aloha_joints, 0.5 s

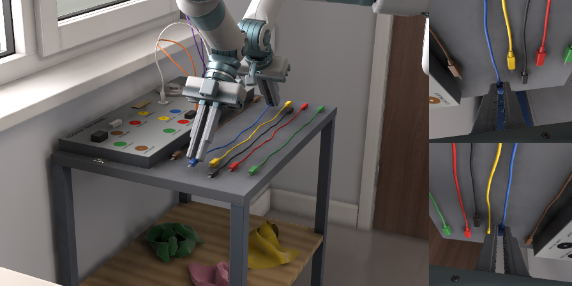R joints 95 12 -129 101 86 -90 -1, 544 -201 813, 0 -62 -79, 100 -1 1, 11. L joints 95 19 -128 104 81 -91 -4, 550 239 815, 2 60 -80, -100 1 -1, 11. Torso joints 696. Base. Camera -82 1503 1394, 39 -84 -36, -90 -43 1
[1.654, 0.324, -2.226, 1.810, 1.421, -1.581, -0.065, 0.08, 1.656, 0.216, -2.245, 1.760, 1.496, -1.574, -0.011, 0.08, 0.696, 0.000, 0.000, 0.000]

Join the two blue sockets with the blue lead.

[1.757, 0.582, -2.060, 1.944, 1.493, -1.378, -0.165, 0.00, 1.775, 0.515, -2.124, 1.959, 1.477, -1.389, -0.030, 0.00, 0.699, 0.000, 0.000, 0.000]
